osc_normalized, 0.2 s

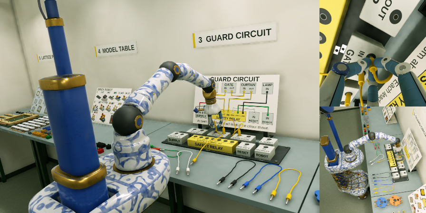R 715 13 821, 16 0 -99, 99 -2 16, 8, tips 0 -11 147, 9 5 146, -12 7 147. Base. Camera -553 -697 1322, 73 64 -24, 63 -77 -12

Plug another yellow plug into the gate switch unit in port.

[0.000, -0.003, 0.038, -0.004, 0.002, -0.211, 0.73, 0.000, 0.032, -0.022, -0.031, -0.013, -0.031, 0.028, -0.017, -0.034, 0.000, 0.000, 0.000]
